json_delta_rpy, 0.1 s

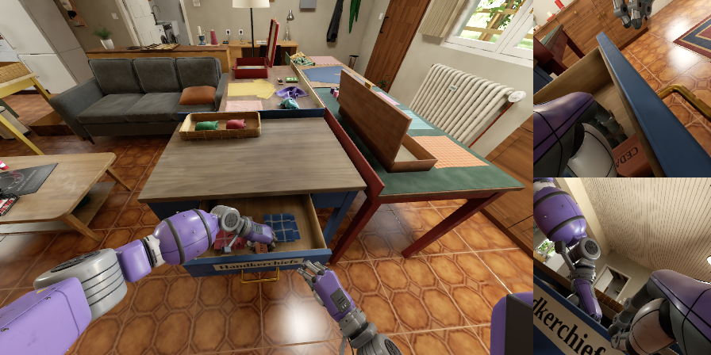R 322 -126 781, 71 35 -62, 55 27 79, 0, tips 15 42 124, 24 50 125, 6 51 125, -10 41 60. L 438 -15 689, 0 0 -100, 0 100 0, 40, tips 15 -17 125, 21 -72 125, 4 -71 125, -13 -71 122. Base. Head -5 45. Camera 162 -7 1331, 70 -6 -71, -9 -100 0

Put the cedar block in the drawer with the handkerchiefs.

{"left": {"grip": 0.42, "thumb": {"thumb_x": -0.1, "thumb_y": 3.8, "thumb_z": 0.5}, "index": {"index_x": 0.0, "index_y": -2.0, "index_z": 0.5}, "middle": {"middle_x": -0.1, "middle_y": -1.7, "middle_z": 0.4}, "ring": {"ring_x": 0.2, "ring_y": -1.1, "ring_z": 0.1}}}
